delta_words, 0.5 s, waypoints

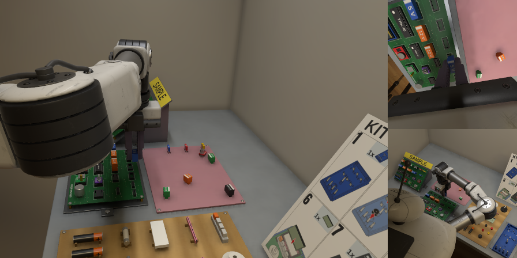R -109 369 659, 1 100 1, 97 -1 24, 12. Camera 1293, 3 41 91, 100 -7 0

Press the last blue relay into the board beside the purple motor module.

R left 41 down 22 near 21 ccw 1 tipleft 1 close 12
